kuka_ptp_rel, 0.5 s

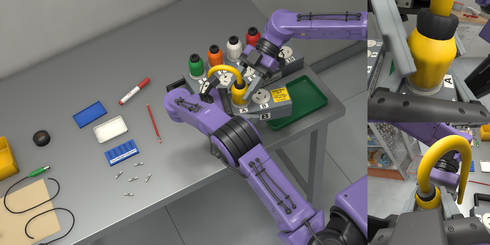R joints 108 11 68 59 15 -72 -62, 566 115 226, -21 85 -48, 97 25 2, 47. L joints 123 5 2 68 91 -113 87, 551 96 157, -33 -86 -39, -93 36 1, 79. Torso joints 709. Camera -245 575 1381, 57 -20 -80, -51 -84 -16

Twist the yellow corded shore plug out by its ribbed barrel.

R: PTP_REL {A1 -0.46, A2 -2.55, A3 1.25, A4 -5.55, A5 2.35, A6 -7.39, A7 1.84}
R: GRIP(37.1)
L: PTP_REL {A1 -0.05, A2 0.01, A3 0.01, A4 -0.07, A5 0.00, A6 -0.02, A7 0.04}
L: GRIP(69.5)
